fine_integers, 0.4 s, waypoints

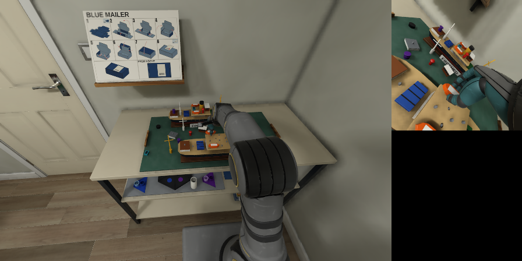R 547 35 136, -2 1 -100, 100 -2 -2, 14, tips 13 24 104, 18 50 105, 4 50 105. Base. Head -5 44. Camera 22 152 645, 72 -6 -69, -8 -100 0
54656,3486,13613,-22216,-21875,124,1363,1290,2393,10389,1799,5001,10533,375,5031,10539,0,0,0,-819,7600

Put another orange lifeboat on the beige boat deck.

55120,2913,12828,-22126,-21951,150,46,1379,3362,10118,1752,4325,10317,381,4655,10399,4,-8,-1,-829,7600
